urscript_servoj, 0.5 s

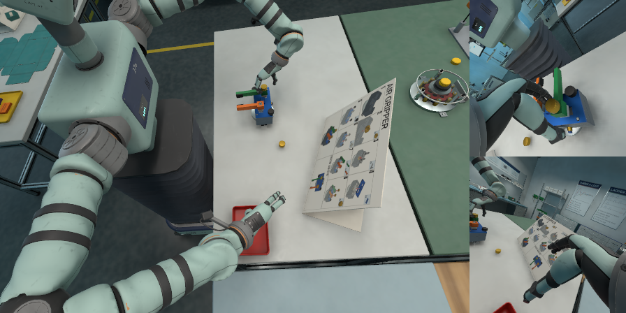R joints 109 105 -142 123 -137 -17 -107, 391 -308 1084, 14 50 -85, 88 32 34, 81, tips 13 -10 103, 18 89 104, 3 90 105. L joints 95 42 -123 71 -52 89 19, 448 196 984, 0 0 -100, 88 47 0, 54, tips 8 0 103, 18 -66 106, 4 -66 105. Torso joints 359. Base. Camera 381 -484 1714, -8 46 -88, 99 -4 -12
servoj([1.9010, 1.8386, -2.4746, 2.1388, -2.3954, -0.2962, -1.8704]) # right
rq_move(0) # right
set_thumb([0.013, -0.010, 0.103]) # right
set_index([0.018, 0.089, 0.104]) # right
set_middle([0.003, 0.090, 0.105]) # right
servoj([1.6553, 0.7417, -2.1438, 1.2321, -0.9156, 1.5480, 0.3251]) # left
rq_move(85) # left
set_thumb([0.008, 0.000, 0.103]) # left
set_index([0.018, -0.066, 0.106]) # left
set_middle([0.004, -0.066, 0.105]) # left
set_torso([0.359])
set_base([0.000, 0.000, 0.0000])

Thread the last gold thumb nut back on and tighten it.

servoj([1.6602, 0.7449, -2.1441, 1.2352, -0.9164, 1.5518, 0.3246]) # left
rq_move(126) # left
set_thumb([0.013, -0.012, 0.104]) # left
set_index([0.017, -0.066, 0.105]) # left
set_base([-0.001, 0.000, 0.0004])
